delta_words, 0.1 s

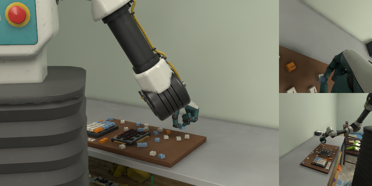R 156 424 1266, 0 100 0, 75 0 66, 4, tips 17 32 107, 18 58 108, 7 44 72, -9 40 64, -21 39 58. Base. Camera 485, 0 22 97, 100 1 0

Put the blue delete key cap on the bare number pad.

R left 27 up 1 away 5 ccw 21 close 1t500500500i500499499m500500500r500500500l500500500 B500500500
